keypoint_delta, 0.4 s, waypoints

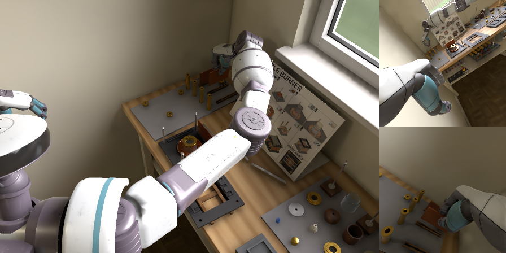R 132 967 1197, -5 100 8, -55 -10 83, 0, tips 22 48 152, 33 65 154, 10 65 154. L -543 843 755, 0 100 1, -87 0 -48, 58, tips 21 -19 153, 30 -97 154, 6 -97 155. Base. Camera 1100, 0 75 66, 100 0 0

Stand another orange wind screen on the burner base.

R483446425500501499500501499t503527488i497488494m497487493 L500500499t500500500i500500500m500500499 B500500500
